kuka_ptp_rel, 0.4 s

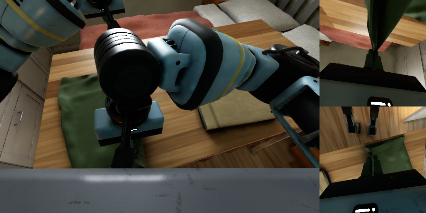R joints 109 4 -75 116 97 -97 95, 279 63 150, -22 10 -97, -27 95 17, 8. L joints 108 24 -60 87 41 -98 63, 685 169 231, 62 14 -77, -26 97 -3, 3. Torso joints 382. Base. Head 0 58. Camera 193 0 470, 53 0 -85, 0 -100 0

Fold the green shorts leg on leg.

R: PTP_REL {A1 -0.75, A2 7.44, A3 1.92, A4 4.38, A5 1.08, A6 -0.47, A7 0.76}
R: GRIP(5.2)
L: PTP_REL {A1 3.05, A2 -9.92, A3 -2.63, A4 -11.00, A5 -0.39, A6 4.07, A7 -2.25}
L: GRIP(1.7)
SET_torso({t1 -1.1})
SET_base({forward -11.9, left 17.3, turn_left 4.17})
